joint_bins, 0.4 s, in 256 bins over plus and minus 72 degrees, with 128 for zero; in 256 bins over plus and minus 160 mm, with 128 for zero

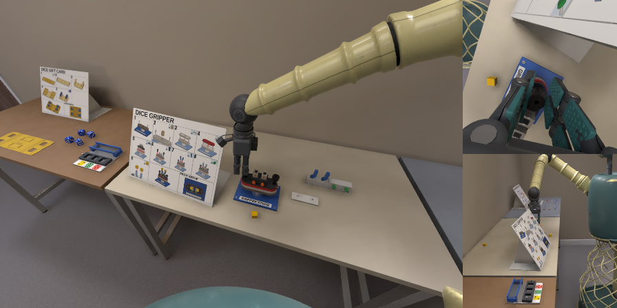R joints 132 19 50 115 -58 -56 -17, 615 13 132, -1 0 -100, 100 -3 -1, 24. Torso joints 598. Base. Camera 135 7 606, 76 7 -65, 9 -100 0

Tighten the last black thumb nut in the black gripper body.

139 118 112 126 146 141 203 45 128 128 128 128
